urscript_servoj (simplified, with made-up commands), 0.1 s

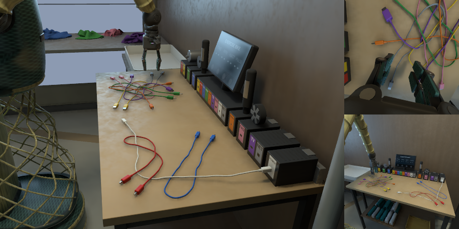R joints 138 -15 21 105 -6 -33 121, 671 61 88, -2 0 -100, -100 1 2, 51. Torso joints 659. Base. Camera 565 -1401 523, 13 89 -43, 99 -13 2
servoj([2.4153, -0.2542, 0.3616, 1.8302, -0.1036, -0.5696, 2.1032])
rq_move(139)
set_torso([0.659])
set_base([0.000, 0.000, 0.0000])

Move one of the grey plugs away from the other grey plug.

servoj([2.3744, -0.2766, 0.4471, 1.7468, -0.2112, -0.6143, 2.2791])
rq_move(129)
set_base([0.000, 0.000, 0.0001])
